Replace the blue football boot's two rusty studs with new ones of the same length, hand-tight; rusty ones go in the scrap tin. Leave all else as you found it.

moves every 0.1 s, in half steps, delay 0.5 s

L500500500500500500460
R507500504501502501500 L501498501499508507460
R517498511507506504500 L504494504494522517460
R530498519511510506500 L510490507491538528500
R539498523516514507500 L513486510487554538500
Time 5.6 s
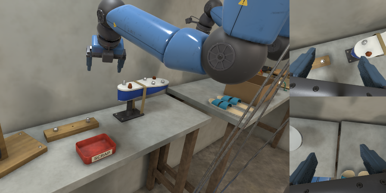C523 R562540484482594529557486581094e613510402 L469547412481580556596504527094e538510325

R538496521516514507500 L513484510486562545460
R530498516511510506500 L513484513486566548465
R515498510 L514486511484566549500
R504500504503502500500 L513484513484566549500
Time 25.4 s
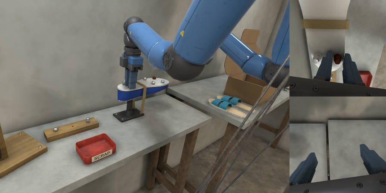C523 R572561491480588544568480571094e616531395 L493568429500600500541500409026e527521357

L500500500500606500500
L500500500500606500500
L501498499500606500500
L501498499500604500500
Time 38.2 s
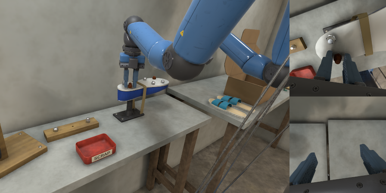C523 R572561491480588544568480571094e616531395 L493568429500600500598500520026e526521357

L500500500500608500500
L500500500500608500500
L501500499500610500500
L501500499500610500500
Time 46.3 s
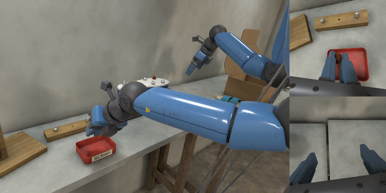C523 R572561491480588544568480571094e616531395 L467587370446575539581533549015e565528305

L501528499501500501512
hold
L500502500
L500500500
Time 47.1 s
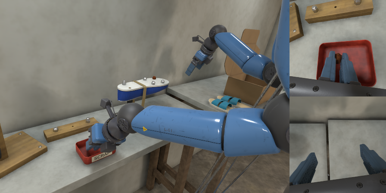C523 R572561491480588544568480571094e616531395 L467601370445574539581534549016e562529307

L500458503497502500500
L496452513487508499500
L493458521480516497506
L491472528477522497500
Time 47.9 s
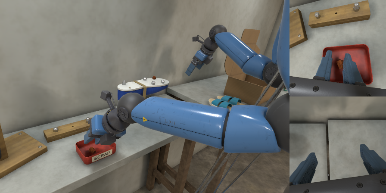C523 R572561491480588544568480571094e616531395 L467593372447576538582535545027e562529306

L491506528477526494500
L490506530479526496500
L490504530480526494500
L491504528480528494500
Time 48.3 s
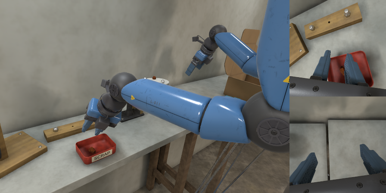C523 R572561491480588544568480571094e616531395 L465590378455583532589540523033e554531311

L491504528482528493500
L491502528482528493500
L491502528483528491500
L491504528483528491500
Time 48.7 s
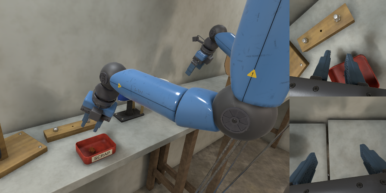C523 R572561491480588544568480571094e616531395 L462591384464590526593538498033e545531318

L491504528485530490500
L491502528485530490500
L491502528486528489500
L493502530486528489500
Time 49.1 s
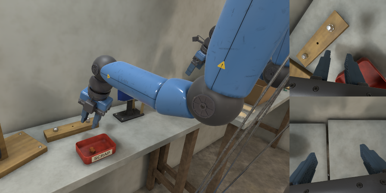C523 R572561491480588544568480571094e616531395 L460592391474595519591531472033e535531327

L491502528487530490500
L491502525489528489500
L493502524492524489500
L496500518494520491500
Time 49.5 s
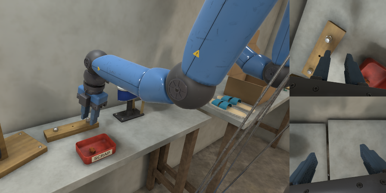C523 R572561491480588544568480571094e616531395 L458593397484598511584519449033e525528336

L497500511494514494500
hold
hold
hold
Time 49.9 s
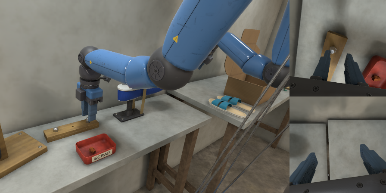C523 R572561491480588544568480571094e616531395 L456593403495600504572506430033e516522346

hold
L499514501
L496528501500502500500
L497530500
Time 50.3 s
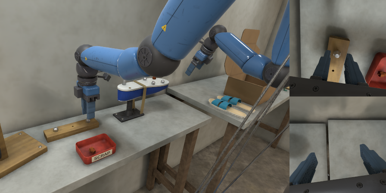C523 R572561491480588544568480571094e616531395 L455594406500600500564500423033e511518351

L497524500
L499514499
hold
hold
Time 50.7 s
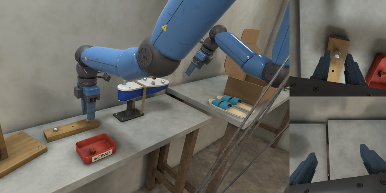C523 R572561491480588544568480571094e616531395 L455595406500600500564500423033e511518352

L500500500500500500467
hold
hold
hold
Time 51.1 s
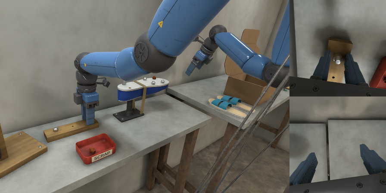C523 R572561491480588544568480571094e616531395 L455600406500600500563500422033e509516353

hold
hold
hold
hold
L503476500
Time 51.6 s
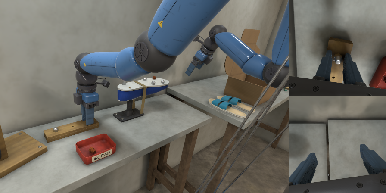C523 R572561491480588544568480571094e616531395 L455600406500600500563500423020e509516353

L508452500500496500500
L530440499500486500500
L552436496500474500500
L567446493500468500500
L572458496500464500500
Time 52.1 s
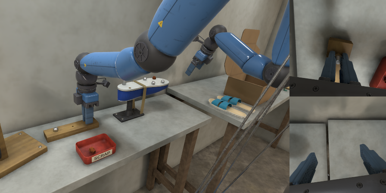C523 R572561491480588544568480571094e616531395 L455600406500600500563500423015e509516353

L574464498500462497500
L574466498500462497500
L569466502499462499500
L564466507499464499500
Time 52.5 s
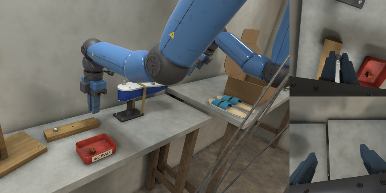C523 R572561491480588544568480571094e616531395 L462587406499600500573501432015e516521348

L556464517500464500500
L548466526500462500500
L538466538500462500500
L528464551500464500500
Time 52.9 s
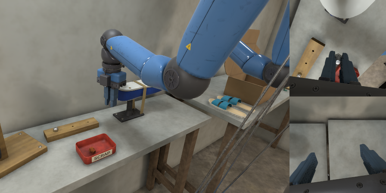C523 R572561491480588544568480571094e616531395 L479578406500600500590501456015e526526342

L515466564500466497500
L504468572501468499500
L498476561500474500500
L497484542500482500500
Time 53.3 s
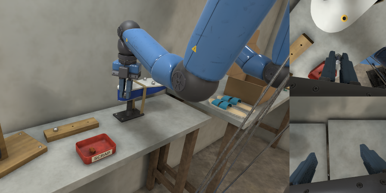C523 R572561491480588544568480571094e616531395 L490571410499600500599501483015e530527342

L498490521
hold
hold
hold
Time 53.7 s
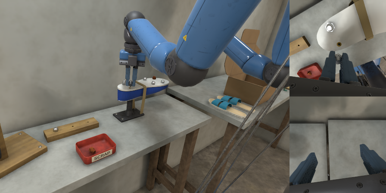C523 R572561491480588544568480571094e616531395 L493564423500600500600500506015e528523353

L500514500
L499526501
L499526499
L499518499
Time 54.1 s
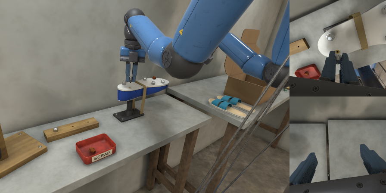C523 R572561491480588544568480571094e616531395 L493562429500600500599500514015e526520358

L500512500
L500508500
hold
L500502500
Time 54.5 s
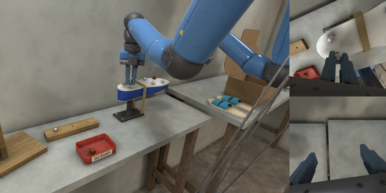C523 R572561491480588544568480571094e616531395 L493565429500600500599500514015e526520358

hold
hold
L499500499500528500500
L499500499500558500500
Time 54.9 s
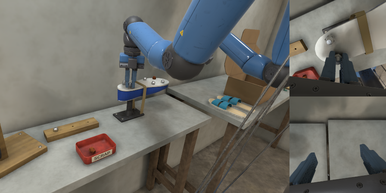C523 R572561491480588544568480571094e616531395 L493568429500600500599500514015e526520357

L499500499501578501500
L499500499501594501500
L499500499500602500500
L499500499500602500500
L499500499500602500500
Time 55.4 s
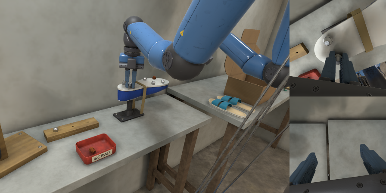C523 R572561491480588544568480571094e616531395 L493568429500600500600500498015e526521357

L499500499500602500500
L499500499500602500500
L499500499500602500500
L499500499500602500500
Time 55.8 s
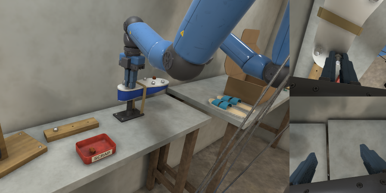C523 R572561491480588544568480571094e616531395 L493568429500600500574500433015e526521357

L497500500500600500500
L499500501500602500500
L499498501500602500500
L499498501500602500500
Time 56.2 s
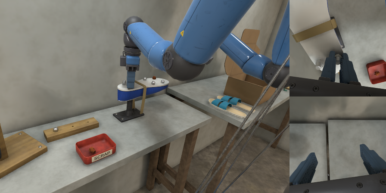C523 R572561491480588544568480571094e616531395 L493568429500600500505500400015e526521357

L499498501500602500500
L499498501500602500500
L499498501500602500500
L499498501500602500500
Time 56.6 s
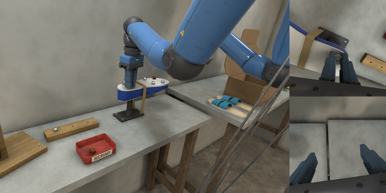C523 R572561491480588544568480571094e616531395 L493568428500600500434500425015e526521357

L500498500500602500500
L500498500500602500500
L500498500500602500500
L500498500500602500500
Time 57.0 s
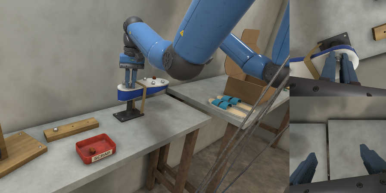C523 R572561491480588544568480571094e616531395 L493568428500600500400500494015e526521357

L500498500500602500500
L501498501500602500500
L500498500500600500500
L500498500500600500500
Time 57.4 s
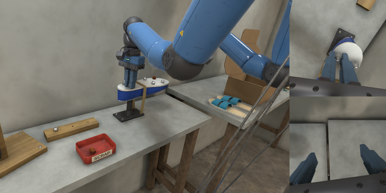C523 R572561491480588544568480571094e616531395 L492568428500600500425500566015e526521357

L500498500500602500500
L500496500500602500500
L501496499500594500511
L501496499500558500500
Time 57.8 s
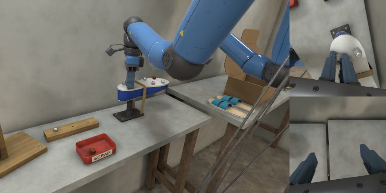C523 R572561491480588544568480571094e616531395 L492568429500600500494500600015e526521357

L501496499500520500500
L501496499500504500500
hold
hold
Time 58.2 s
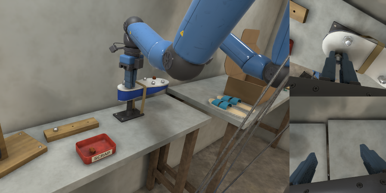C523 R572561491480588544568480571094e616531395 L492568429500600500565500576015e526521357

L500502500500492500500
L500502500500454500500
L500500500500416500500
L500498500500400500500
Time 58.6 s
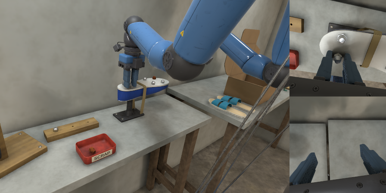C523 R572561491480588544568480571094e616531395 L493568429499600500577500563026e527521357

L500498500500394500500
L500500500500394500500
L500500500500396500500
L500500500500396500500
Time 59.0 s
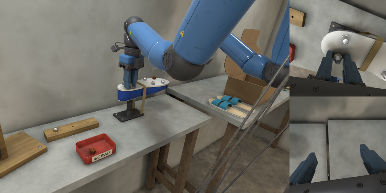C523 R572561491480588544568480571094e616531395 L493568429500600500560500580026e527521357

L500500500500394500500
L501498499500396500500
L501498499500396500500
L500500500500396500500
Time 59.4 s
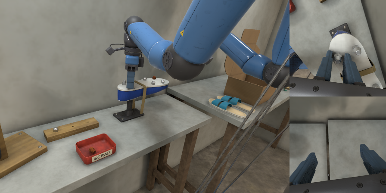C523 R572561491480588544568480571094e616531395 L493568429500600500484500599026e526521357

L500500500500394500500
L500500500500394500500
L500500500500396500500
L500498500500396500500
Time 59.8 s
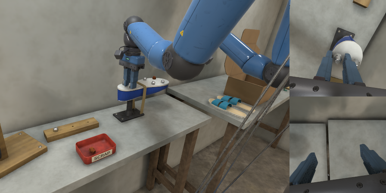C523 R572561491480588544568480571094e616531395 L493568429500600500418500557026e526521357

L500498500500396500500
L500500500500396500500
L500500500500394500500
L500498500500394500500
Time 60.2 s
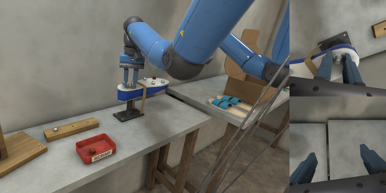C523 R572561491480588544568480571094e616531395 L493568429500600500401500490026e526521357

L500498500501396501500
L500500500501396501500
L501500499500396500500
L501500499500396500500
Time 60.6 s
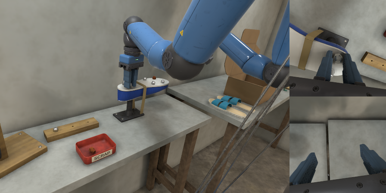C523 R572561491480588544568480571094e616531395 L493568429500600500447500415026e526520357

L500500500500396500500
L500500500500396500500
L499500499500402500500
L499500499500440500500
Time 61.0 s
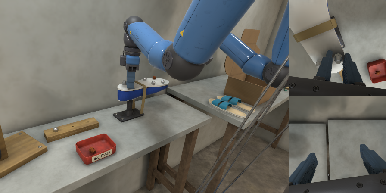C523 R572561491480588544568480571094e616531395 L493568429500600500524500403026e526521357

L500498500500480500500
hold
L500500500500500500474
L500500500
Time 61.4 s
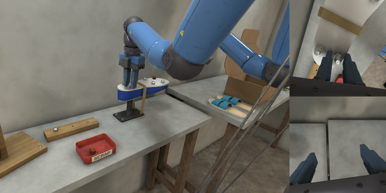C523 R572561491480588544568480571094e616531395 L493568429500600500581500441026e526521357

hold
hold
hold
hold
hold
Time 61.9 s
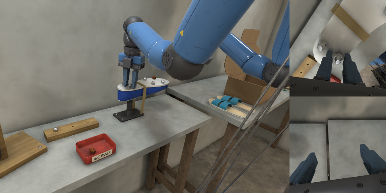C523 R572561491480588544568480571094e616531395 L492568429500600500594500465026e526521357

hold
L500500500501544501500
L500500500501590501500
L500500500500604500500
L500500500500604500500
L500500500500604500500
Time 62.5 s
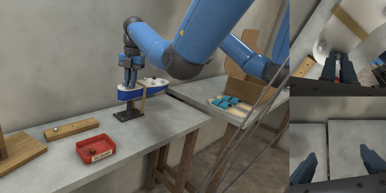C523 R572561491480588544568480571094e616531395 L493568429500600500594500465015e526520357

L500500500500604500500
L500500500500606500500
L500500500500606500500
L500500500500606500500
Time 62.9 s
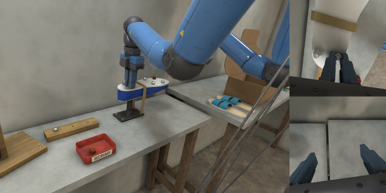C523 R572561491480588544568480571094e616531395 L493568429500600500563500422015e526521357

L500500500500604500500
L500500500500604500500
L500500500500604500500
L500500500500604500500
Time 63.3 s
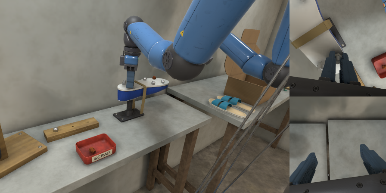C523 R572561491480588544568480571094e616531395 L493568429500600500487500401015e526521357

L500500500499604499500
L500500500499606499500
L500500500500606500500
L500500500500606500500
